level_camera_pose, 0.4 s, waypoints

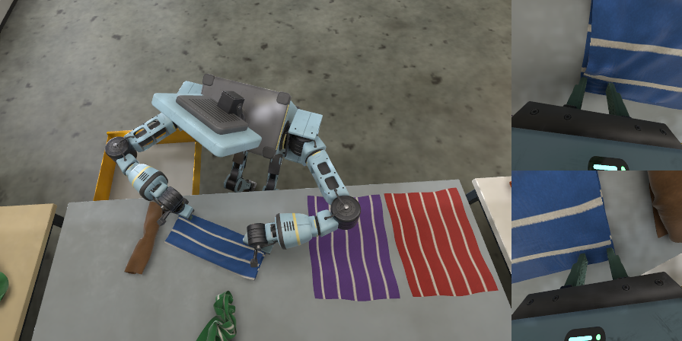R -370 1185 380, 0 100 0, -91 0 42, 37. L -43 1184 238, 0 100 0, -91 0 40, 37. Base. Camera 2000, -4 89 45, 100 5 0
R407796345500600500409500542037 L489796309500600500409500540037 B500500500

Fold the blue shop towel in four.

R405787346500600500409500542040 L490789308501600500409500540040
